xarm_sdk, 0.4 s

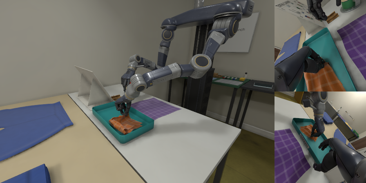R 487 -144 133, 7 5 -100, 83 55 9, 59, tips 15 10 124, 23 84 125, 6 84 125, -10 40 66, -22 39 59. L 597 -6 42, 0 0 -100, -29 96 0, 0, tips 15 -40 125, 25 -47 125, 6 -48 125, -10 -43 56, -22 -42 51. Base. Camera 901 588 399, -52 -79 -32, -84 55 0
right.set_servo_cartesian([486.9, -144.4, 132.5, 175.0, -0.1, 123.8])
right.set_gripper_position(520)
right.move_thumb(15.0, 10.0, 124.1)
right.move_index(23.2, 83.6, 125.0)
right.move_middle(6.3, 83.8, 125.1)
right.move_ring(-10.2, 40.5, 65.6)
right.move_little(-21.7, 39.2, 59.3)
left.set_servo_cartesian([597.2, -5.7, 41.5, 179.9, 0.0, -163.2])
left.set_gripper_position(0)
left.move_thumb(15.3, -40.2, 124.8)
left.move_index(24.5, -47.4, 124.8)
left.move_middle(5.7, -48.1, 125.1)
left.move_ring(-10.1, -43.3, 55.5)
left.move_little(-21.9, -41.8, 50.9)
base.move(0.0, 0.0, 0.0)

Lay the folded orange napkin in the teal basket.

right.set_servo_cartesian([487.0, -144.6, 132.4, 174.9, -0.1, 123.8])
right.set_gripper_position(519)
right.move_middle(6.4, 83.7, 125.0)
right.move_ring(-10.3, 40.6, 65.5)
right.move_little(-21.4, 39.2, 59.3)
left.set_servo_cartesian([609.0, -26.8, 39.9, 180.0, -0.1, -151.5])
left.move_thumb(22.0, -85.2, 96.5)
left.move_index(15.0, -25.6, 113.2)
left.move_middle(3.8, -27.6, 111.0)
left.move_ring(-10.0, -43.0, 55.6)
left.move_little(-21.3, -41.0, 51.2)
